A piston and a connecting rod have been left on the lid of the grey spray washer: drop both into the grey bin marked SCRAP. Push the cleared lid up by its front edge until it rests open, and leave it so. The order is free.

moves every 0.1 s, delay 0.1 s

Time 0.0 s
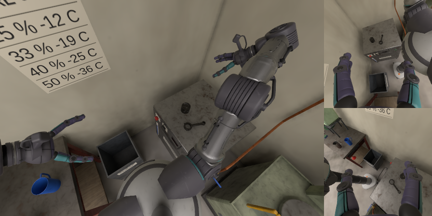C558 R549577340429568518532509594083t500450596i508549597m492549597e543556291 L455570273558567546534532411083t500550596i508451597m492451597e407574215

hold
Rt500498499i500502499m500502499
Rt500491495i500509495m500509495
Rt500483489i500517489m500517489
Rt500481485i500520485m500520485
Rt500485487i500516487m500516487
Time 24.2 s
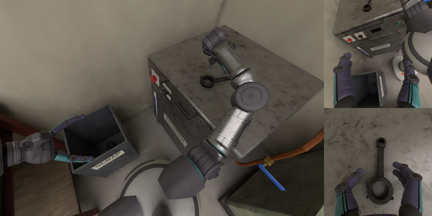C558 R569596362557580518530500405049t500470596i508530597m492530597e565577305 L455570273558567546534532411083t500550596i508451597m492451597e407574215

hold
R500505499t500504500i500497500m500497500
R500514499t500505500i500495500m500495500e508510502
R501523498i500495500
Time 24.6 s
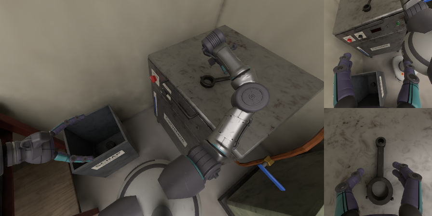C558 R569597362557580518530500405046t500471596i508528597m492529597e566577305 L455570273558567546534532411083t500550596i508451597m492451597e407574215

R502530498t500504500i500495500m500495500
R502532497t500505500i500495500m500495500
R501528497t500505500i500495500m500495500
R500520498t500505500i500495500m500495500
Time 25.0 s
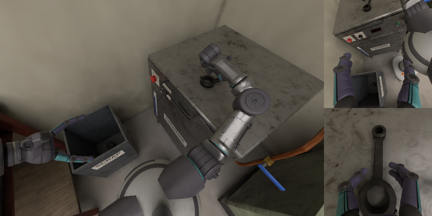C558 R569610361557580518530500405035t500477596i508523597m492523597e571584305 L455571273558567546534531411083t500550596i508451597m492451597e407574215

R500513499t500506500i500495500m500495500
R501508499t500506500i500495500m500495500
Rt500506500i500495500m500494500
R500500500t500501500i500495500m500494500
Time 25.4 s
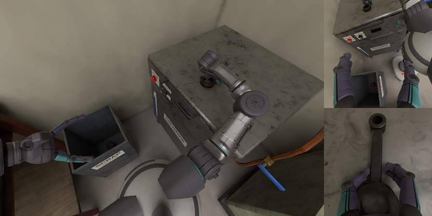C558 R570615361557580518530500405024t500482597i508517597m492517597e573588305 L455571273558567546534531411083t500550596i508451597m492451597e407574214

Ri500495500m500494500
Rt500500499i500495500m500494500
Ri500495500m500494500
Rt500502499i500499499m500498499
Rt500516494i500490495m500490495
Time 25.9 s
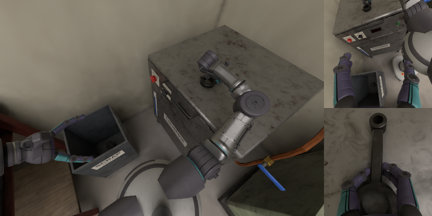C558 R569615361557580518530500405018t500482596i508512597m492511598e573588306 L455571273558567546534532411083t500550596i508451597m492451597e407574215

Rt500528485i500480490m500481489
Rt500533477i500474485m500474484
hold
Rt500531478
Ri500475485
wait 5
R499499499
hold
R499498499
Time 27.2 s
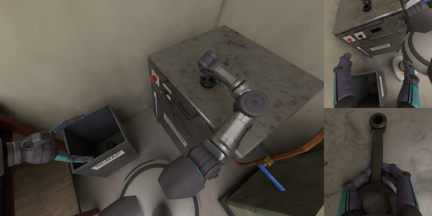C558 R569615361557580518530500405014t500485595i508511596m492510596e573588305 L455571273558567546534531411083t500550596i508451597m492451597e407574214

hold
hold
R497492500500499499500
R494485501500497499500
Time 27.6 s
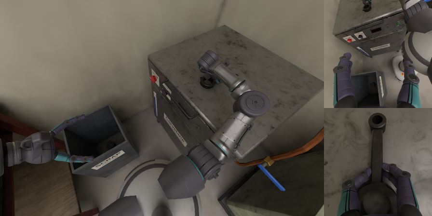C558 R569615360557580518530500405014t500485595i508511596m492510596e573588305 L455571273558567546534531411083t500550596i508451597m492451597e407574214

R490477501500495499500
R484470500500494499500t500530479m500474483
R472466500501491499500
R462466500501488499500
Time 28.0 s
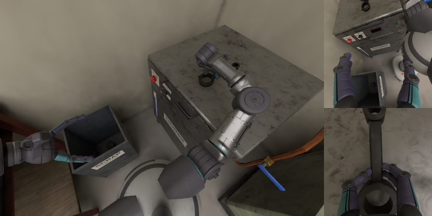C558 R564605361557579522538499407014t500485595i508511596m492510597e570583305 L455571273558568546534531411083t500550596i508451597m492451597e407574214

R455472499502486498500
R452478498502485498500
R450484498502485498500
R449489497502485499500
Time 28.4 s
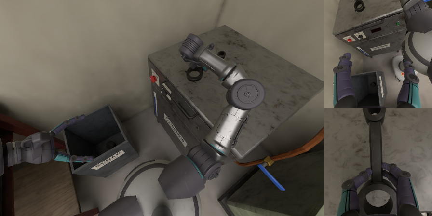C558 R547595361554577534554500416014t500485595i508511596m492510597e560574306 L455571273558567546534531411083t500550596i508451597m492451597e407574214

R448493496502484499500
R448496496502484499500m500473482
R448500495503484499500
R448503494503485499500
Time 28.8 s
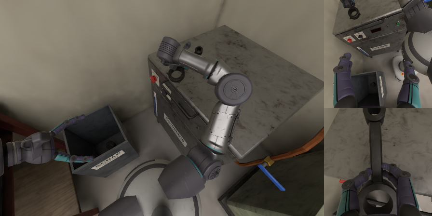C558 R522593360545574550574501432014t500485595i508511596m492510597e549569307 L455571273558567546534531411083t500550596i508451597m492451597e407574214

R449506494503485498500
R449509494502485498500
R450512493502485499500
R451514493502485500500
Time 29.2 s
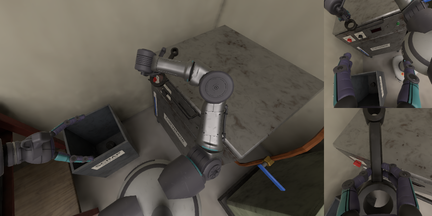C558 R500596358535571562587501450014t500485595i508511596m492510597e537567308 L455571273558567546534531411083t500550596i508451597m492451597e407574214

R452516492503485500500
R453518492503485499500
R453519491503485499500
R454519490503485500500
